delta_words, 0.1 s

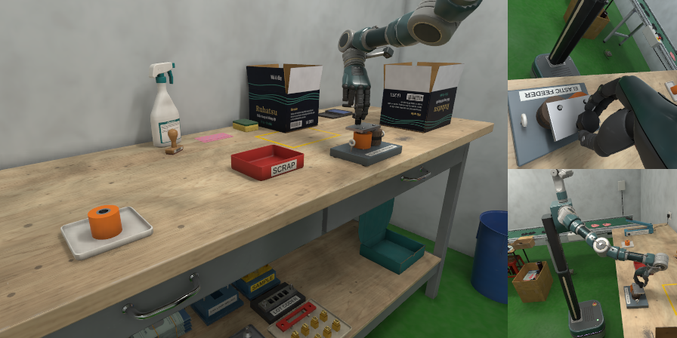R 308 194 989, 0 100 0, -10 0 -99, 28, tips 16 26 124, 24 69 125, 6 69 125, -10 43 56, -22 42 51. Base. Camera 317, -1 35 94, 100 2 0

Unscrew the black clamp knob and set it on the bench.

R up 1 ccw 1 close 15t497514496i499491498m500493497r500499500l501500500 B500500500
